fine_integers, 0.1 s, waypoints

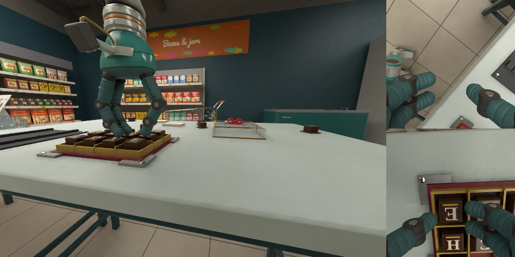R 426 60 52, 0 0 -100, 33 94 0, 29, tips 0 -23 144, 12 23 146, -12 23 146. L 381 362 133, 0 1 -100, 97 26 0, 32, tips 0 25 145, 12 -24 147, -12 -24 146. Base. Head -8 10. Camera 185 -13 92, 98 -14 -17, -14 -99 0
42647,6010,5240,-5325,-30954,-3,2873,0,-2303,14450,1151,2285,14608,-1152,2274,14632,38106,36236,13255,-19123,-24864,-119,3223,0,2539,14529,1152,-2371,14655,-1151,-2416,14645,0,0,0,-1412,1734

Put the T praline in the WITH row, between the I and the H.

42843,5258,6575,-5312,-30879,-82,3382,0,-2634,14497,1152,2568,14609,-1151,2543,14630,38120,36195,13254,-19123,-24866,-124,3120,0,2550,14526,1151,-2382,14649,-1152,-2426,14639,20,13,0,-1416,1734
